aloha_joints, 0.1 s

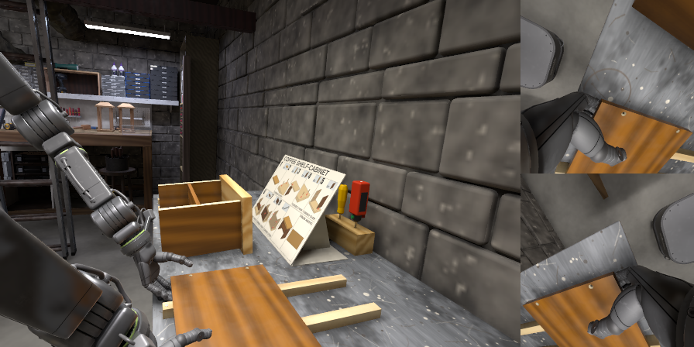R joints 51 24 -119 67 -10 -27 -73, 526 -123 47, 90 36 -24, -23 -9 -97, 57, tips 13 4 105, 17 75 105, 4 73 106, -11 75 102, -23 76 91. L joints 30 25 -79 67 2 -27 -119, 524 108 46, 90 -36 -25, 23 -9 97, 56, tips 13 -4 104, 18 -75 106, 3 -72 105, -11 -75 102, -23 -76 91. Torso joints 932. Base. Camera 468 -502 406, 34 92 -19, 94 -34 5
[0.525, 0.444, -1.372, 1.162, 0.032, -0.475, -2.078, 0.70, 0.013, -0.004, 0.104, 0.018, -0.075, 0.106, 0.003, -0.072, 0.105, -0.011, -0.075, 0.102, -0.023, -0.076, 0.091, 0.896, 0.423, -2.072, 1.166, -0.171, -0.471, -1.271, 0.71, 0.013, 0.004, 0.105, 0.017, 0.075, 0.105, 0.004, 0.073, 0.106, -0.011, 0.075, 0.102, -0.023, 0.076, 0.091, 0.932, 0.000, 0.000, 0.000]

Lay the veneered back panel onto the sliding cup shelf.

[0.525, 0.437, -1.368, 1.149, 0.023, -0.468, -2.075, 0.73, 0.013, -0.004, 0.104, 0.018, -0.074, 0.106, 0.004, -0.076, 0.105, -0.011, -0.075, 0.102, -0.023, -0.076, 0.092, 0.895, 0.419, -2.072, 1.157, -0.171, -0.467, -1.271, 0.72, 0.013, 0.004, 0.105, 0.017, 0.075, 0.105, 0.004, 0.076, 0.105, -0.011, 0.075, 0.102, -0.024, 0.076, 0.091, 0.931, 0.000, 0.000, 0.000]
